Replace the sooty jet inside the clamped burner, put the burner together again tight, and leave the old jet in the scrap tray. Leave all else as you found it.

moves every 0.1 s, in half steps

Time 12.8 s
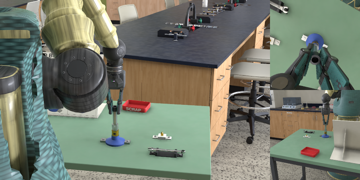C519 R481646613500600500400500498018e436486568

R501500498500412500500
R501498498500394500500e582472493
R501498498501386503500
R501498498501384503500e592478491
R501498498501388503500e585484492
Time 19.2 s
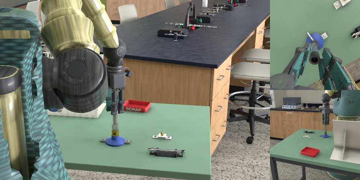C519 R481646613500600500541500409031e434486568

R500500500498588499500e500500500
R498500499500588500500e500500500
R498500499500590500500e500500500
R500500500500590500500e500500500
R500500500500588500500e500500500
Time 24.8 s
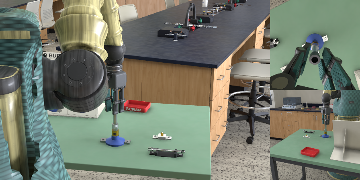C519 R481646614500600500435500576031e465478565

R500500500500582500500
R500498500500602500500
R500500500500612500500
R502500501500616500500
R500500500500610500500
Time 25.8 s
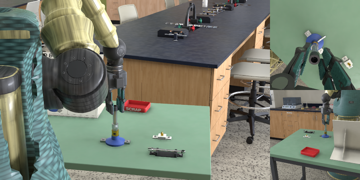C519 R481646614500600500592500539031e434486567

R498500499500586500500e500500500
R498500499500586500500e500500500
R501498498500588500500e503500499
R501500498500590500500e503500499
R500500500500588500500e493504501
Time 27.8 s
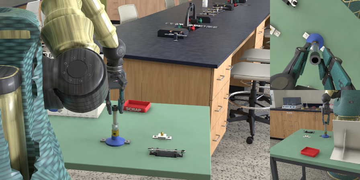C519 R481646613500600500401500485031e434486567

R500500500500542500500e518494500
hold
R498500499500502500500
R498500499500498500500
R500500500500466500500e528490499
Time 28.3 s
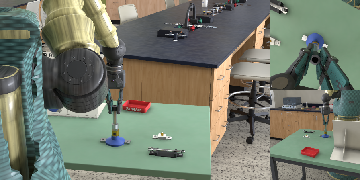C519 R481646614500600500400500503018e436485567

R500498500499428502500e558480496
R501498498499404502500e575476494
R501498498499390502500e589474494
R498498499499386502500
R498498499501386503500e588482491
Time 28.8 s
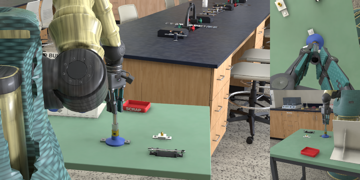C519 R481646614501600500436500423018e453480566

R498498499501390503500
R500498500499396502500
R500498500499400502500e533496497
R500498500499402502500
R498498499499400502500
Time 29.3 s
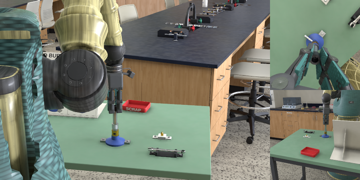C519 R481646614501600500531500405017e465478565

R500498500499400502500
R500498500499400502500
R500498500499400502500
R500498500499400502500
R498498499500400500500
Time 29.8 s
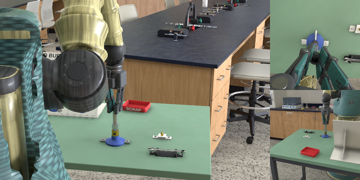C519 R481646614500600500596500472017e466478565

R498498499500400500500
R500498500499400502500
R500498500500400500500
R498498499500400500500
R498498499500400500500
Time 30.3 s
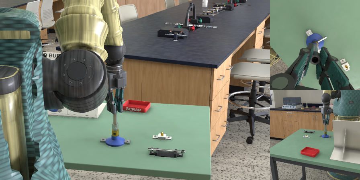C519 R481646614500600500578500563017e466478565

R498498499500400500500
R498498499499400502500
R498498499499400502500
R498498499500400500500
R498498499500400500500
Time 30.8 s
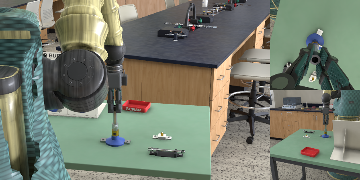C519 R481646614500600500493500600017e466478565

R498498499499404502500
R498498499499416502500
R498498499500436500500
R498498499500466500500
hold
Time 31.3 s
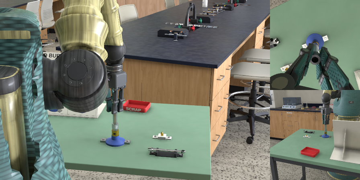C519 R481645614500600500432500573017e466478565

hold
R498498499499500502513
hold
hold
hold
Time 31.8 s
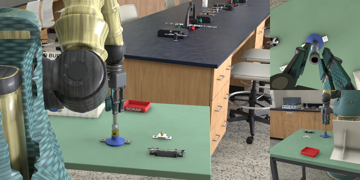C519 R481645614500600500432500573031e466478565

R500500500500510500500
R500500500500544500500
R500500500500580500500
R500500500500602500500
R500500500498612499500
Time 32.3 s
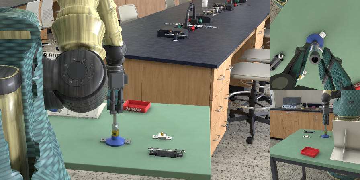C519 R481645614499600500479500598031e457479566

R500500500498614499500
R500498500501612498500
R501500498501602498500
R500500500500592500500e441524505
R500500500500588500500e472512501
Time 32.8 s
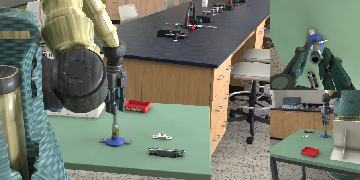C519 R481645614500600500573500569031e435486567

R501500498500588500500e493502501
R501500498500588500500e500500500
R500500500500588500500e502500501
R498500499500586500500e503500499
R498500499500588500500e503498499
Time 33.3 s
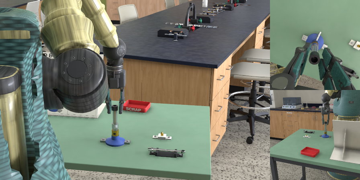C519 R481645613500600500600500491031e434486567

R500500500500588500500e504498500
R500498500500588500500e504498500
R498498499500588500500e500500500
R498500499500588500500e498500499
R500500500498588499500e499502502
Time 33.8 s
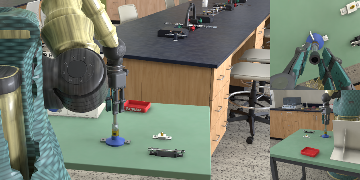C519 R481645613500600500559500419031e434486567

R500500500497588501500e499502502
R500500500500590500500e500500500
R499500497500590500500e501500498
R498498499500588500500e501498498
R498498499500588500500e500498500
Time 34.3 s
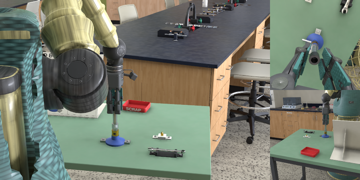C519 R481645613500600500477500403031e434486567

R500500500500588500500e502498501
R500500500500588500500e502500501
R500500500500588500500e500500500
R500500500500588500500e500500500
R498500499500588500500e500502500
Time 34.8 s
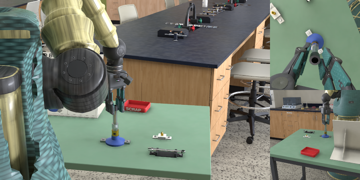C519 R481645613500600500411500454031e434486567

R499498502500580500500e500500500
R499498502500568500469e504498500
R500500500500544500500e509498500
R501500498500518500500
hold
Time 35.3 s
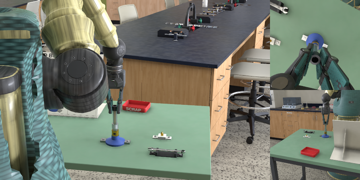C519 R481645613500600500400500504018e435486567

R500500500500498500500
R500500500500470500500e526490498
R500498500500432500500e556480495
R501498498499406502500e577474495
R501498498499392502500e586474495
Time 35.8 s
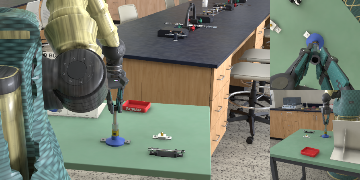C519 R481645614501600500408500460018e444482566

R498498499499386502500
R498498499499384502500e590482492
R500498500501390503500
R501498498500396504500e565490493
R500498500501400503500e533496497
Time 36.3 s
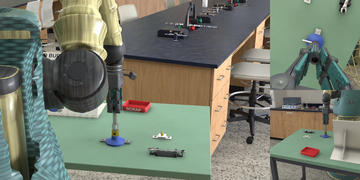C519 R481645614500600500491500400018e463478565

R498498499499400502500e514498498
R500498500499400502500
R500498500499402502500
R500498500500402500500
R500498500500400500500
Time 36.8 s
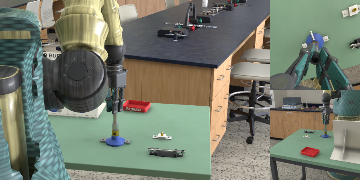C519 R481645614500600500577500436017e466478565

R500498500500400500500
R500498500500400500500
R500496500500400500500
R500496500500400500500
R500496500500400500500
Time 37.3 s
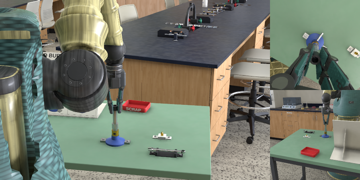C519 R481645614500600500596500527017e466478565

R500496500500400500500
R500496500499398502500
R500496500499400502500
R498496499500400500500
R498496499500400500500
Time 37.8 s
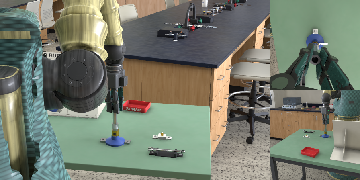C519 R481645614500600500532500595017e465478564

R500496500499400502500
R498496499499400502500
R498498499500402500500
R498498499500416500500
R498496499500436500500
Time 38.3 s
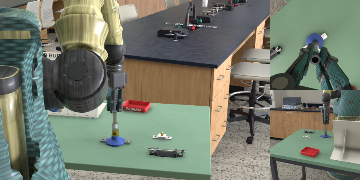C519 R481645614500600500445500583017e466478564

R500496500500464500500
hold
hold
hold
R498484499e480492490
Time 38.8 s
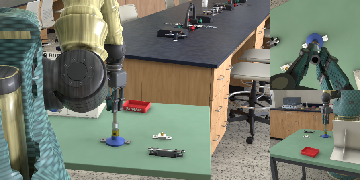C519 R481645614500600500432500573017e466477564

R495470497e464484479
R477466488500510500500e453480473
R456476480500524500500e443484475
R438504472500536500500e431498489
R424532468500544500500e429516506
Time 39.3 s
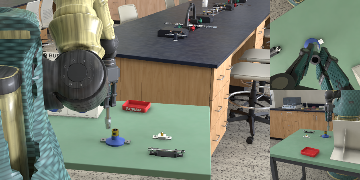C519 R472639610500600500445500584017e451474559

R428546469500546500500
R441548474500542500500
R460542482499528502500
R479536489499516502500
R493528496
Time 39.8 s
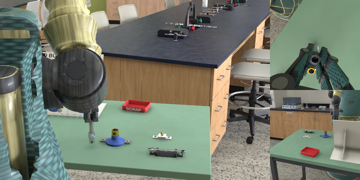C519 R458652604500600500475500597017e440481564

R498520499
R498510499
R499506497
hold
R500502500
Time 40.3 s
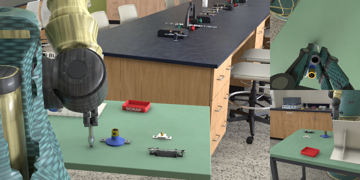C519 R458655603500600500475500597017e442483567

hold
hold
R500500500
hold
hold
